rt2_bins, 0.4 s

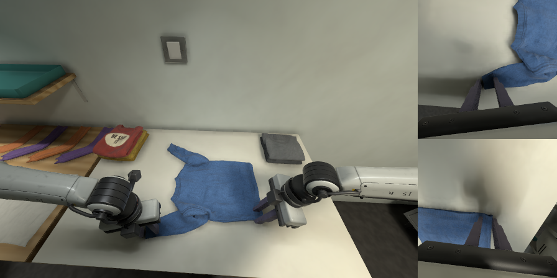R 336 -154 17, 1 30 -95, -100 0 -1, 27. L 272 201 14, 0 0 -100, 24 -97 1, 35. Base. Head 3 46. Camera 150 4 566, 70 3 -72, 5 -100 0

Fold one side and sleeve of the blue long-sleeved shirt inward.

0 130 129 129 128 128 128 221 129 126 128 129 129 128 212 128 128 128 128 128
